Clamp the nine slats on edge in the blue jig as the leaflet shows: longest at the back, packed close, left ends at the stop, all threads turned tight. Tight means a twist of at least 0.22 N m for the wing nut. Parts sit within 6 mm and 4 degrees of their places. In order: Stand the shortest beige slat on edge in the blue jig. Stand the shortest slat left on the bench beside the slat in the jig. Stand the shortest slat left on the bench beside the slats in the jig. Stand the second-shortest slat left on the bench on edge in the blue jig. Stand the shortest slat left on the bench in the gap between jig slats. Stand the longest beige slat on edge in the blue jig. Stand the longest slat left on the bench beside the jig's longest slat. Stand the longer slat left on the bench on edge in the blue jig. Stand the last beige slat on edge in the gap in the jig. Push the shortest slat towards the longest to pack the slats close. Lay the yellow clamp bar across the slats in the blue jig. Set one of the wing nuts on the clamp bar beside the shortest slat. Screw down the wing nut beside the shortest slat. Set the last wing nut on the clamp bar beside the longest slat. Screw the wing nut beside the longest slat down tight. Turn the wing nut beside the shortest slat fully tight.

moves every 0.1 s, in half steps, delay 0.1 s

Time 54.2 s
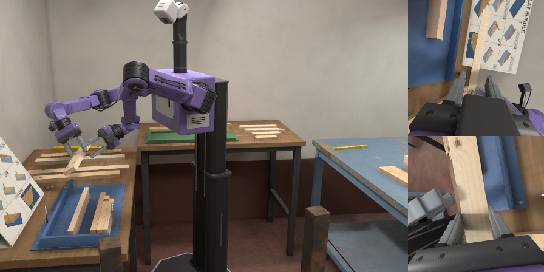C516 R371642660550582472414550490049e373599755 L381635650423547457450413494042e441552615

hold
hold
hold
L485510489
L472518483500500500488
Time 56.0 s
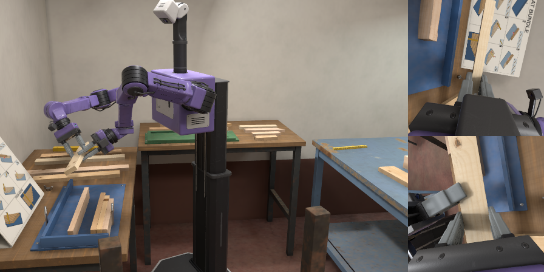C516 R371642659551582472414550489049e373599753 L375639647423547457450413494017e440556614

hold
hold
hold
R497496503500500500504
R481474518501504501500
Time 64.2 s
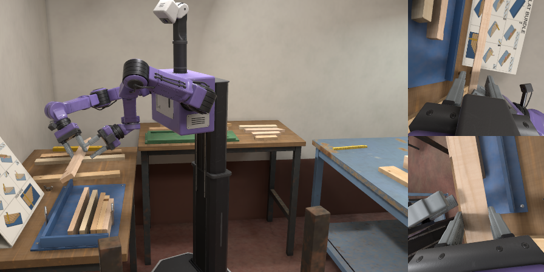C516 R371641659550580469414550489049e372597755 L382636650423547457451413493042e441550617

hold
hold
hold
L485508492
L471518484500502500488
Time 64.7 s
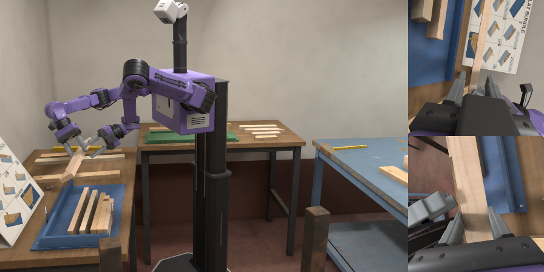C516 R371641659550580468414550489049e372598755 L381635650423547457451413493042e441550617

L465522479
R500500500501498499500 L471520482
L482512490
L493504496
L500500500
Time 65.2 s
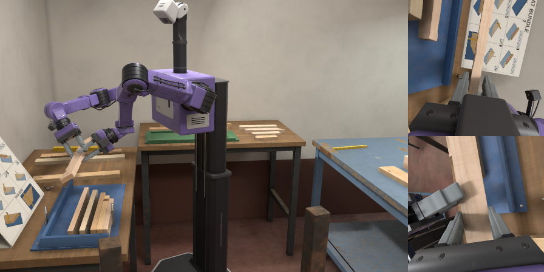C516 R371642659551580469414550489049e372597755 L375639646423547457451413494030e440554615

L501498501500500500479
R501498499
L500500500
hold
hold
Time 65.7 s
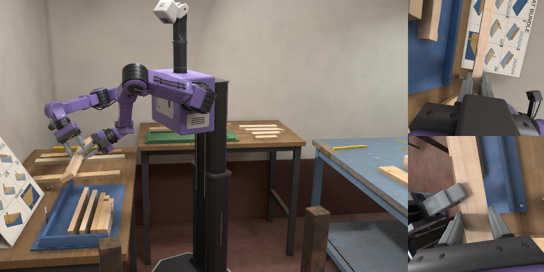C516 R371641659551580469414550489049e372597755 L375640646423547457450413494018e440554615

hold
R503500500500500500513
hold
hold
hold
R491488510499504501504e499502510
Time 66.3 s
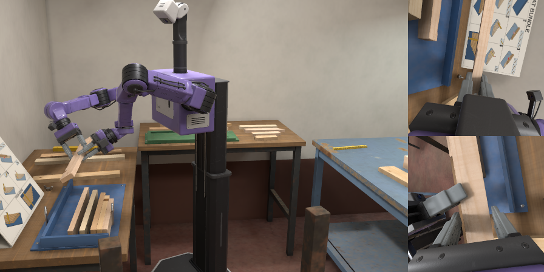C516 R371641659551580469414550489062e372597755 L375640646423547458450413494018e440554615

R473464527500508503500e499492531
R461450549500518506500 L502502491500500497500
R459452566499526510500 L505506477501500487500
R467468575499534513500 L507512460503500476500
R474482576501538514500 L509516446505500467500
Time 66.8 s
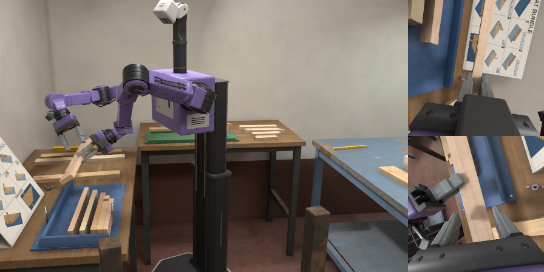C516 R364634668543582463411546500066e372595764 L375641644425551458446416494018e441554613

R481494572502540513500 L510518436507498463500
R484502572502540513500 L509520433505498462500
R487508574505538513500 L509520433505500462500
R486512579505538513500 L510520436505500462500e534504463
R487518586506540511500 L511518434505498462500e530506467
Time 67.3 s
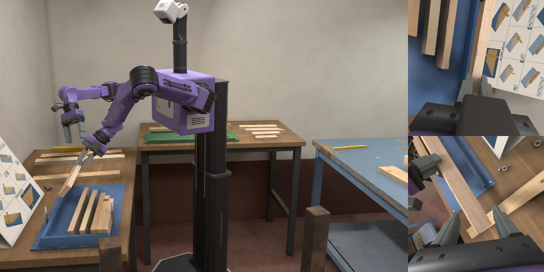C516 R360633685520587454411536529066e378593787 L377646629444573460423436491018e450554602

R489522590506540511500 L512516436507498460500
R489530595508540512500 L512516436507498460500
R488538603508538512500 L511516434505500462500
R490544607509538511500 L511516434504500460500
R494544605509538511500 L514516434504500460500
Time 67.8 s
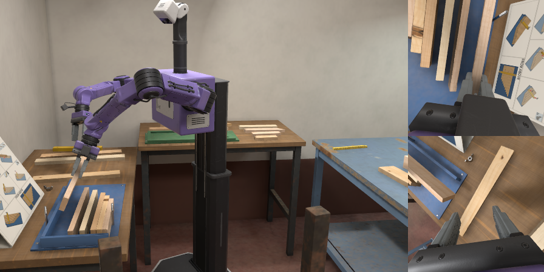C516 R357640707497590456422525558066e390588807 L380650614470588464407464488018e455555596

R498544601510540509500 L512516436504498460500
R499542596510540509500 L512514436505500462500
R500540592512540508500 L510512441504500466500
R502538588512538508500 L509508454503500473500
R503538586513538506500 L506504470502500483500
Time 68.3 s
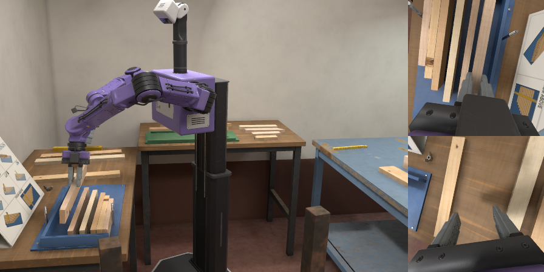C516 R356650730477592468443514581066e405578819 L382654600499594467401494487018e453559597

R504540585513540506500e532468515
R504544585514540505500 L503500497500500497500
R503550581514538505500
R496552570513534504500
R493552550509524502500
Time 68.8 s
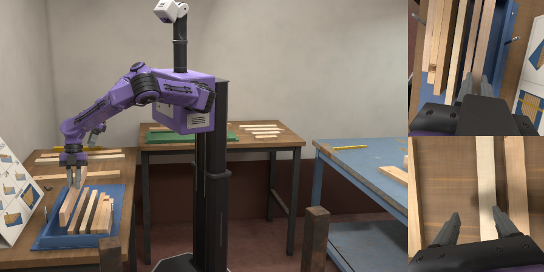C516 R357660749466593486471503596066e412572823 L383654597504595468401500487018e451560598

R493542529504514501500
hold
R500506503501502501500 L500498500
R500500500
hold
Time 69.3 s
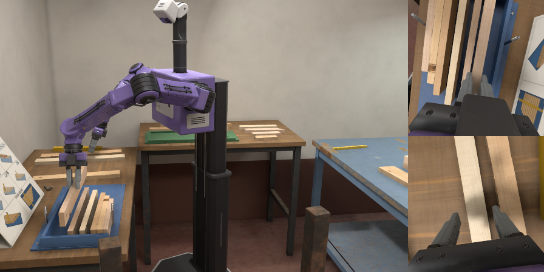C516 R355667754464593492479500598066e411574822 L383654597504595468401500487018e451560598

R500500500
hold
hold
L501496501
hold
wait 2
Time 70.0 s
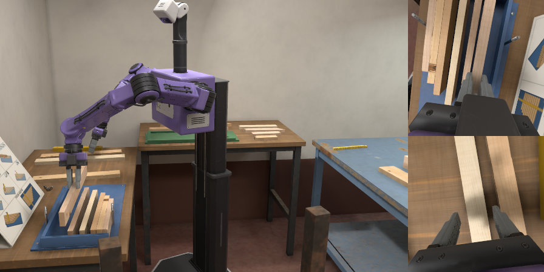C516 R355667754464593492479500598066e411574822 L383654597504595468401500487018e451560598

R497508500 L500532500
R493518499 L500562497
R489528498 L501566499
R487532496 L501542499
R487534496 L521516503
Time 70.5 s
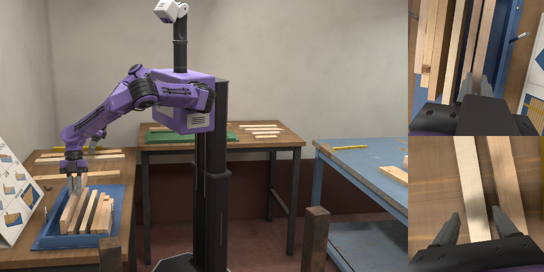C516 R354669754464593492479500598066e409576821 L383662597505595468401500487018e449565598

R490532496 L543504506
R490530499 L554498509
R491528498 L553498507
R491524498 L537498504
R493518499 L517500502
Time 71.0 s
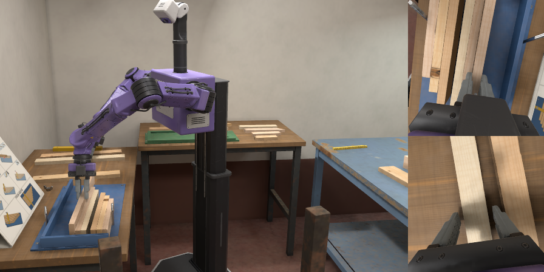C516 R351677753464593492479500598066e405580819 L391665598503594467401499488018e453563595

L480498498
L452498494
R500500500 L432498492
L430500491
L430498491
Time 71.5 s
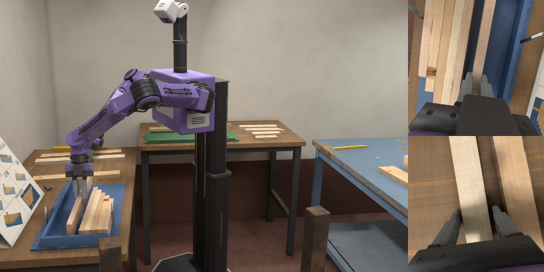C516 R351679753464593492479500598066e404581819 L386665597505595468401501487018e450565597

L436500490
L459508492
L483516492
L498520493
L503520494
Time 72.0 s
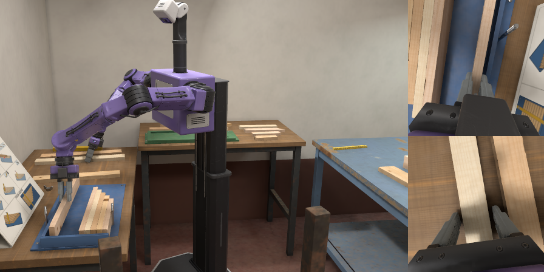C516 R350679753464593492479500598066e404582819 L375666595505595468401500487018e444571603

L503516494
L501510493
hold
hold
hold
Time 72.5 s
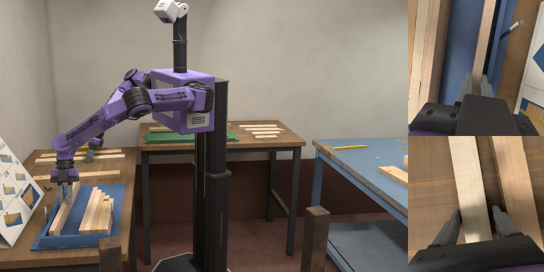C516 R350679753464593492479500598066e404582819 L375669595504595468401500487018e443573603

R501500499500500500474 L503502494500500500510
L503502494500500500505
hold
R499500499
hold
hold
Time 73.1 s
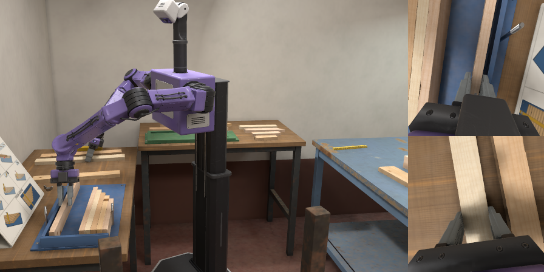C516 R351679753464593492479500598049e404581819 L375670594504595468401500487023e443573603

hold
hold
hold
hold
R502472491499496499500 L500474500
R506448478496488499500 L500444500
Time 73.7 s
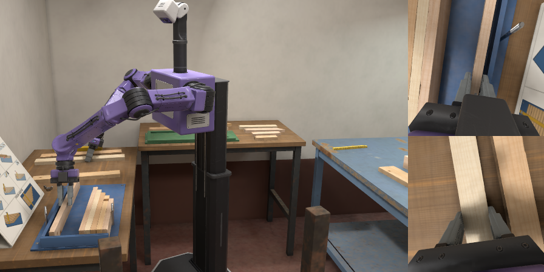C516 R350679753464593492479500598049e404582819 L375670594504595468401500487023e443573603

R509434457491476498500 L500412506499500504500
R514438443489466498500 L506398514498500509500
R516450431486460495500 L512414538498500520500
R516462428486458495500 L519440560496500531500
R516472426487458494500 L522464577495500538500
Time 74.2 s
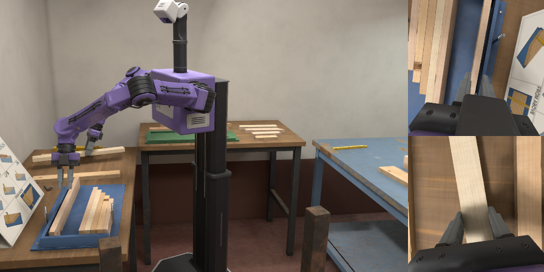C516 R353667744469593480460507591049e406578820 L375652597498594467401494487023e449561600

R518476427487458494500 L523474582495500541520
R517478424487458491500 L523478582496500543500
R517476418487458491500 L521478581496500543500
R517474413488458489500e462536468 L518478581495500541500
R515474406490458491500e456548460 L515478579496500540500
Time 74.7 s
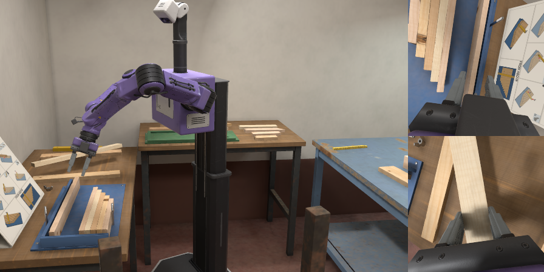C516 R357662726486592462433519571049e401582816 L380645615468587463408462489043e456551597

R516474396488458489500e448552447 L511478577495500541500
R513470388489460488500 L507478579495500541500
R514466380491460489500 L502478578495500541500
R517466380492458488500 L500478578496500543500
R520464383492458488500 L495480577496500543500
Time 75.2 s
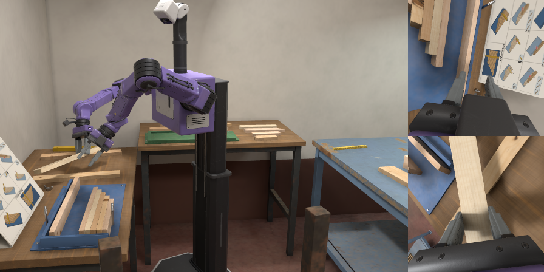C516 R360656704507589455417530546049e388593803 L383640632444573460424436491043e452548603

R521464387494458486500 L495482574495500541500
R526464391495460487500 L495484563496500534500
R529464397496460486500e462512384 L497488545496500526500
R530464401496460486500 L497492524498500514500
R531464406496460486500
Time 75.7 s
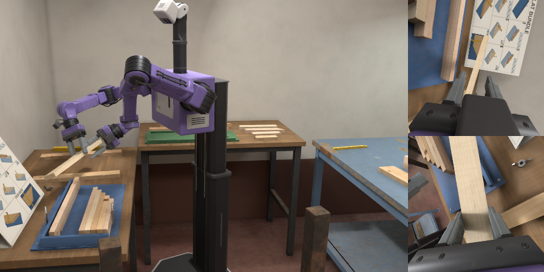C516 R365648676535585459410542512049e375598777 L382636649424549458448415493043e442547618

R526470421499466489500
R520476440500476492500
R511486467498488496500 L501500501
R505492488499496499500
hold
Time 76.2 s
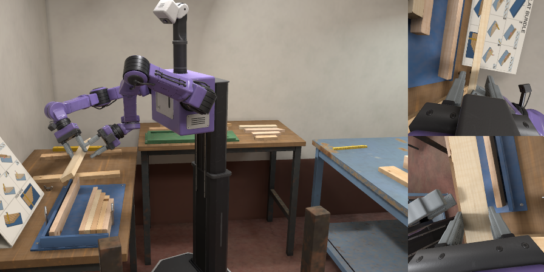C516 R371642659550581469414550490049e372596755 L381635650423547457450413493043e441547620

hold
hold
hold
hold
hold
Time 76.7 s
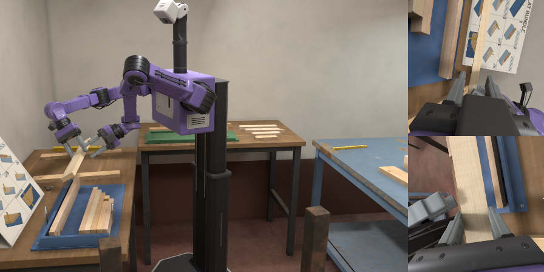C516 R371641659551580469414550489049e372596755 L381635650423547457450413494043e441547620

L500500500
hold
hold
L487510491
L472518483500500500488
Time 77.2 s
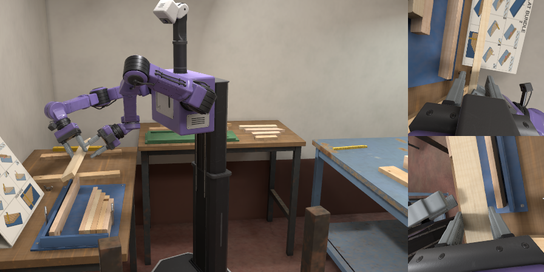C516 R371641659551581469414550489049e372596755 L381635650423547458450413494043e441547620

L466522480
L471518482e495524487
L482512490
hold
hold
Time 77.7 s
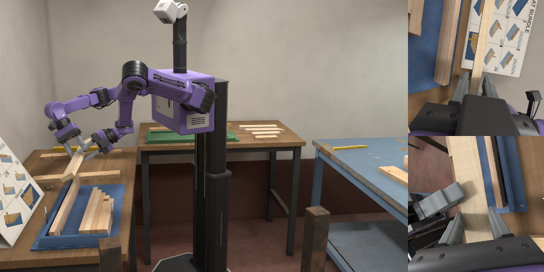C516 R371642659551580469414550489049e372596755 L375639646423547457450413493031e440552617

L501500501500500500479
hold
hold
hold
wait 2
R500500500500500500513
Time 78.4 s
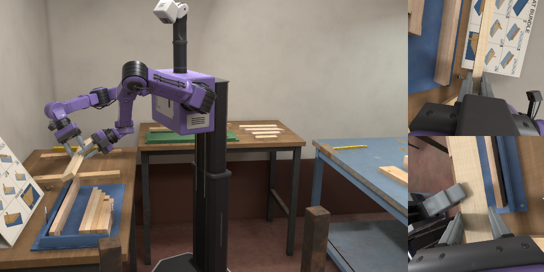C516 R371641659551580469414550489049e372596755 L375640646423547457450413493018e440552617

hold
hold
hold
R492486512499502501504
R476464530499506501500
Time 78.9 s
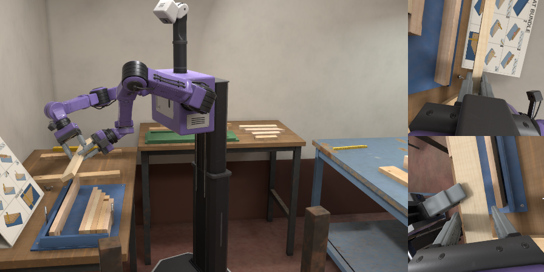C516 R371641659551580469414550489066e372596755 L375640646423548457450414493018e440552617

R462450554499514504500 L501500490501500496500
R458454576500526508500 L503506470503500484500
R463472591501534511500 L506514449504500471500
R474488595501538514500 L508520432504500463500
R481498593502538513500e534498614 L508522423505500459500
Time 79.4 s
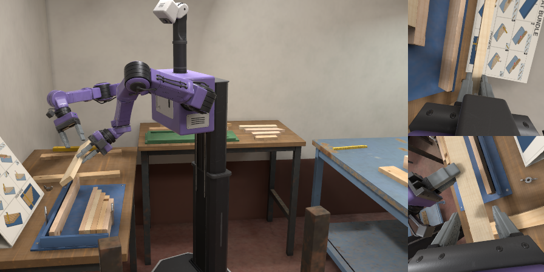C516 R363633674539583461411545505066e372592770 L376642640429557458440420492018e443552612

R483506593504538514500e541494607 L507522420506498457500
R484512596505538513500e548490602 L509522419508498456500
R484516599505538513500 L509520419508500456500
R485520603505538513500 L509520419505500456500
R486524608508540512500 L509518422505500456500
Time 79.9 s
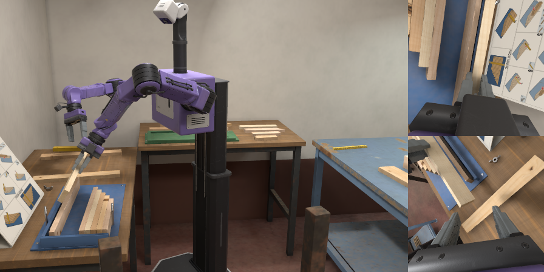C516 R359635694519587454412535531066e382590796 L377647623451578461418444489018e453552600

R486528611508540512500 L510518420505500456500
R487534615509538511500 L510518420505498456500
R487536615509538511500 L510518420505498456500
R489538617509538511500 L512518422505500456500
R490538615510540509500 L509514430507500460500
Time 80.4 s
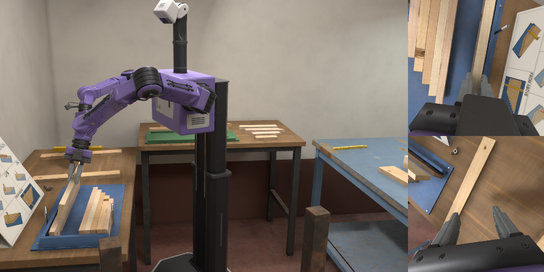C516 R356642720496590457423524559066e399581815 L379652605482592465404477487018e454555598

R493538615510540509500 L508512443504500469500
R494538614512540508500e565456526 L507506463502500480500
R494538614512538508500e559454521 L503502481501500490500
R496538612513538506500
R496538609513538506500
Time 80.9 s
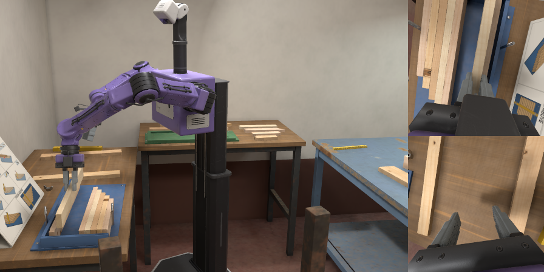C516 R353651749476592471447512584066e416571824 L381654593504595468401500487018e450560599

R496546609514540505500
R493552607514540505500
R490554591512532505500
R489550563510522504500
R492540533506512503500
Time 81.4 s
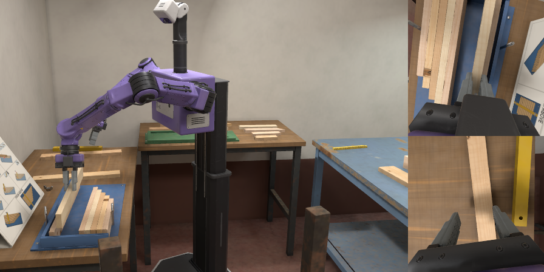C516 R352661771466593487471503596066e423566826 L381654593504595468401500487018e450559599

R495522512503506500500
hold
hold
hold
hold
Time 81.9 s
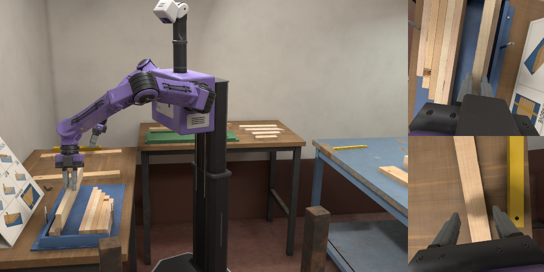C516 R351667775465593492477500597066e422568826 L381654593504595468401500487018e450559599

R496508499 L501532499
R493518499 L501562499499500499500
R489528498 L501566499
R487532496 L496542499
R487534496 L481516497
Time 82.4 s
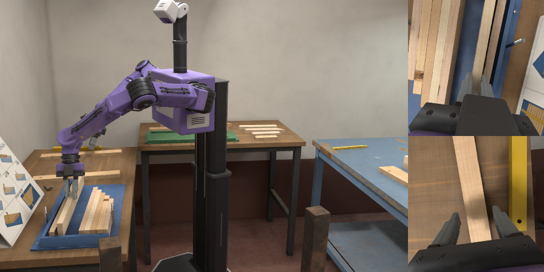C516 R350669775465593492477500597066e420570825 L381663593505594467401501486018e448565600

R489532498 L470504497
R490532499 L467498497
R490530496
R491524498 L508498500
R494516497 L530498500
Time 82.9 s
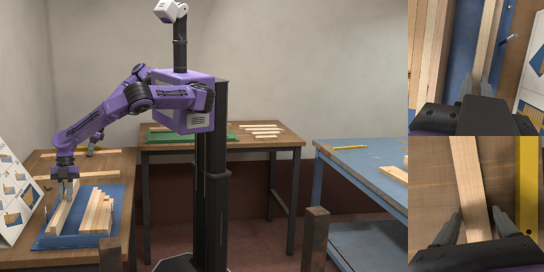C516 R347678774465593492477500597066e414574824 L376665592505594468401501487018e444569603

R497508500 L531508498
R500502500 L517518496
L505522494
L501522493
L501518493
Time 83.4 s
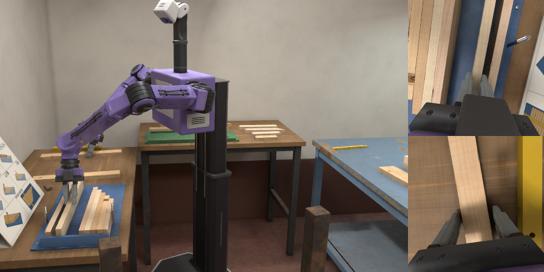C516 R346679774465593492477500597066e413575823 L380668592505594467401500487018e446568600

hold
L502504491
L502504491
R500498497500500500474 L502504491501500501510
L502504491500500500505
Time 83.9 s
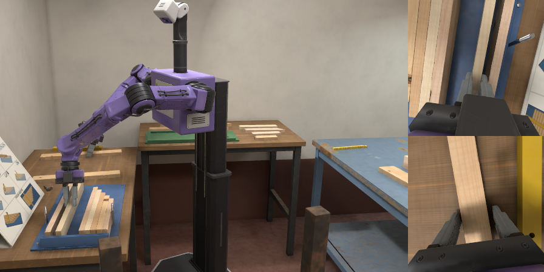C516 R346679774465593491477500597066e413575823 L380669592504594467401500487018e446570600

hold
hold
hold
hold
L500500500
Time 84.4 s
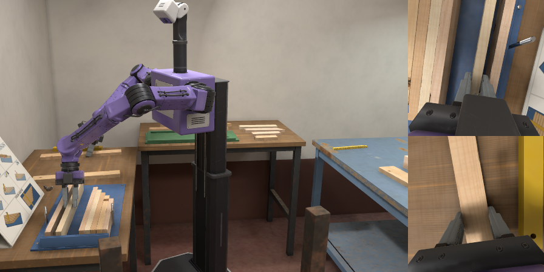C516 R346679774465593491477500597049e413575823 L380670591504594467401500487023e446570600

hold
hold
hold
hold
R504474490499496501500 L500472500
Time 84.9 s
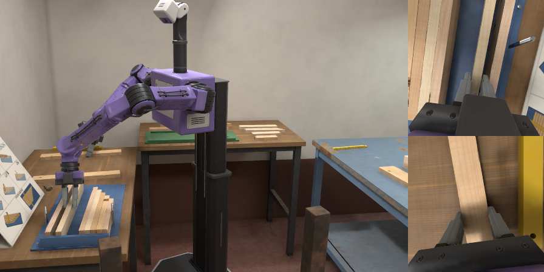C516 R346679774465593491477500597049e413575823 L380670591504594467401500487023e446570600

R506450473497490500500 L501444501501500501500
R511436443493478499500 L502412507502500504500
R517440418488466495500e501488499 L506400517500500508500
R519454401486460495500 L508414539497500519500
R520468397486458495500 L510440563494500530500
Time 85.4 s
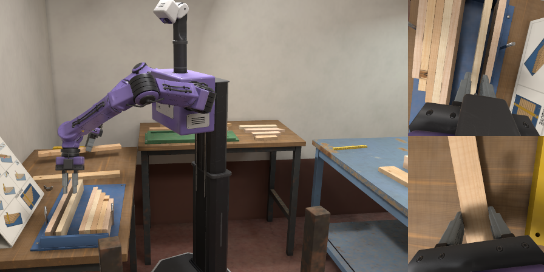C516 R348670765468593484465504594049e415573824 L381656592502595468401497487023e450561598

R520476394485458492500 L513464582495500538500
R522478393487458491500 L514472586495500541520
R523478391487458491500 L514476586496500543500
R524476390488458492500 L513478584496500543500
R526474388487458491500 L511478583495500541500
